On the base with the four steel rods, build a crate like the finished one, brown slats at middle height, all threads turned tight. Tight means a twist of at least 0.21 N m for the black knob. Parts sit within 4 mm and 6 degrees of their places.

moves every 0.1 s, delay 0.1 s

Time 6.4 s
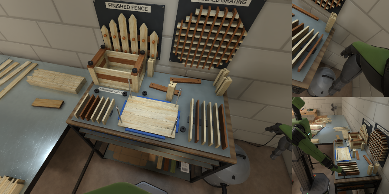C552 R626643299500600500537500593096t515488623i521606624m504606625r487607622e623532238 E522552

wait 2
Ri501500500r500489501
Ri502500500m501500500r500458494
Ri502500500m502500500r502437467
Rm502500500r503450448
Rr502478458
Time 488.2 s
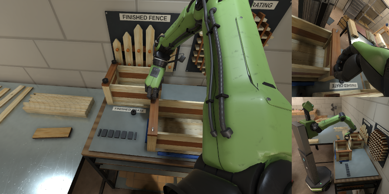C547 R513624366501600505451505413022t517528624i524565625m506565625r490540563e542526338 E465547

R500499500501503500500r500500497
R500499499502506502500
R501499499504511504500m500481491r500501497
R501499499504514505500t503536483i496480492m500482492
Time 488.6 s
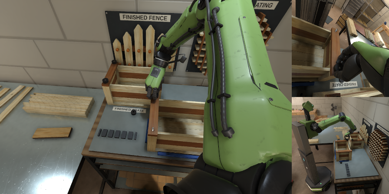C547 R513624366499600507446505416021t516528624i525564625m505565625r490540560e547526337 E465547

R500499499503516504500t503533486i496482494m500483493r500501497
R499499500502516503500t504530488i496484494m500484493
R499499500500517502500t506534486i496482494m500482492r500501498
R499499501499517502500t507538483i496480493m500480491
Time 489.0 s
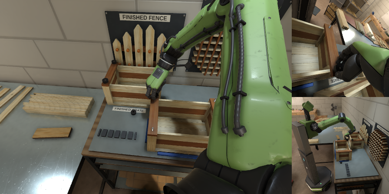C547 R513624366495599511428504431022t512528624i524564625m505566625r490542557e557526335 E465547

R498499501498516501500t508540481i497479492m500479490r500501499
R498499502497516500500
R498499502496517499500t509539481
R498499501495517499500
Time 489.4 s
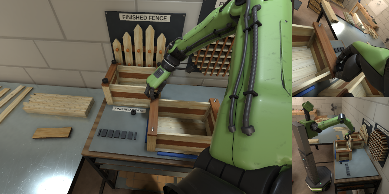C547 R513624366497600508413501451020t511529624i527563625m505565625r490543556e563526333 E465547

R499499501495516499500
R498499501495516499500t512539482i493480492
R498499502494517499500
R499499502493517499500
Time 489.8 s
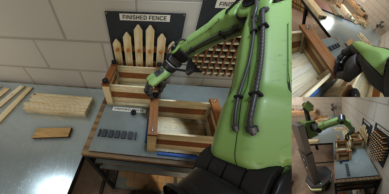C547 R513624366499600500404499472020t511529624i526563625m505565625r490543556e566527332 E465547

R498499502493517499500t513539481i495478491m500481491
R499499503493517499500
R499499502493517500500
R499500502493516501500t514539481i493478490
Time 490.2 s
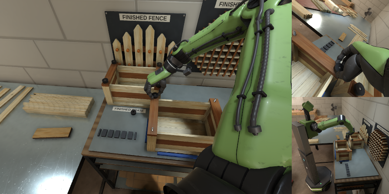C547 R513625366499599489400499496019t511530623i528563626m506565625r490543556e568529332 E465547

R499499502494512501500
R499499502496508500500
hold
Rt516539480i493477489
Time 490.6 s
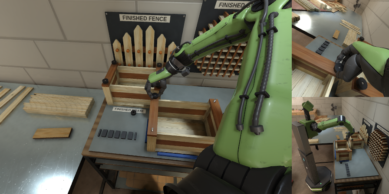C547 R513625366497598483401499511019t511529624i527563625m506565625r490543556e570530331 E465547

hold
hold
R498499499500500500500t513531488i491481492m500486494
R498499499500499500500t504511497i495494498m500495498
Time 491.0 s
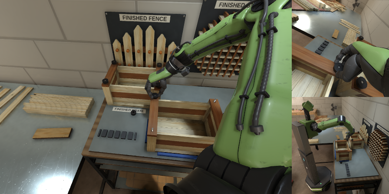C547 R513625366497598483401499511018t512530623i530562625m506564624r490543556e569530331 E465547

R498499499501497500500t499499500i500501500m500501500
R498499499503494500500t500498500i501501500m500502500
R499499499505489500500t500498500i501503500m500504500
R499500498507484500500t500498499i500504499m500505500
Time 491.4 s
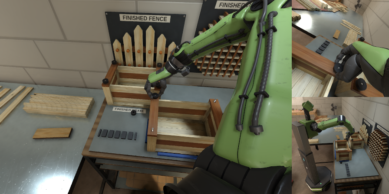C547 R513624366498599486400499504025t511525624i530564626m506566624r490543556e569529331 E465547

R499500498508482500500t502492500i498511500m500510501r500498504
R500500498508482500500t503491500i498509500m500507501r500497506
R500500498508482501500t503494500i497506500r500497507
R500500498507482501500t502499501i496502500r500499506
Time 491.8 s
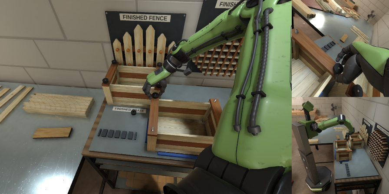C547 R513624366500600498402500478042t514518624i528574625m506575625r490540560e566527332 E465547

R500500498506482501500
R500500499506482501500i498500500r500501503
R500500499505482501500t500501500
R500500499505482501500
